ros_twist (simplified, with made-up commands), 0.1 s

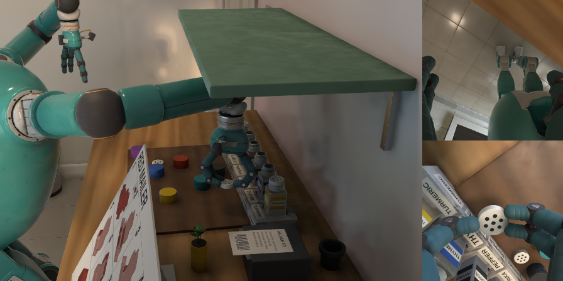R 364 -570 84, -7 -4 -100, -52 85 0, 24, tips 0 -22 128, 12 20 131, -12 20 131. L 321 197 195, 0 1 -100, 0 -100 -1, 126, tips 0 75 145, 12 -74 147, -12 -74 147. Base. Camera -250 -1317 617, 55 73 -40, 80 -60 0

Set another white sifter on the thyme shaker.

right_twist: {linear: {x: 0.003, y: -0.009, z: 0.037}, angular: {x: -0.10, y: 0.12, z: 1.41}}
right_gripper: {position: 0.009}
right_thumb: {thumb_x: 0.000, thumb_y: 0.000, thumb_z: 0.000}
right_index: {index_x: 0.000, index_y: 0.000, index_z: 0.000}
right_middle: {middle_x: 0.000, middle_y: 0.000, middle_z: 0.000}
left_twist: {linear: {x: 0.000, y: 0.000, z: 0.000}, angular: {x: 0.00, y: 0.00, z: 0.00}}
left_gripper: {position: 0.126}
left_thumb: {thumb_x: 0.000, thumb_y: 0.000, thumb_z: 0.000}
left_index: {index_x: 0.000, index_y: 0.000, index_z: 0.000}
left_middle: {middle_x: 0.000, middle_y: 0.000, middle_z: 0.000}
cmd_vel: {linear: {x: 0.000, y: 0.000}, angular: {z: 0.00}}
